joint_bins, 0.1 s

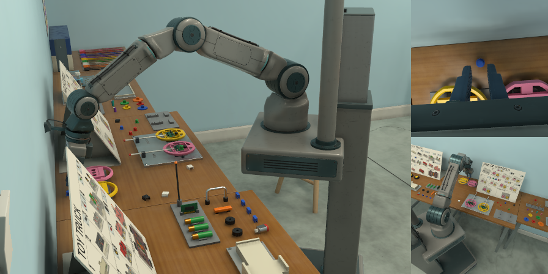R joints -36 58 9 64 -14 43 18, 613 458 46, 23 15 -96, 51 -86 -1, 22. Torso joints 470. Base. Camera -94 1601 674, 24 -90 -37, -97 -25 -3

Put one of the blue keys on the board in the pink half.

128 129 128 127 128 128 128 50 128 128 128 128
